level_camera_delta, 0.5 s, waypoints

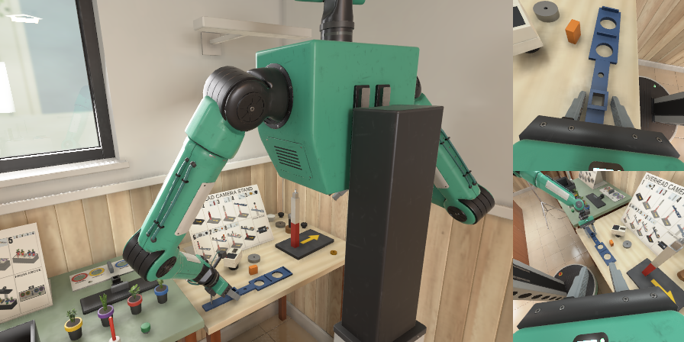R 289 413 1136, -75 64 -16, -22 -1 97, 40. L -109 749 1001, 53 76 37, 57 0 -82, 48. Base. Camera 766, -1 26 96, 100 3 0

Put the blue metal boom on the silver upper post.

R500500500500499500500 L500500500501500500452
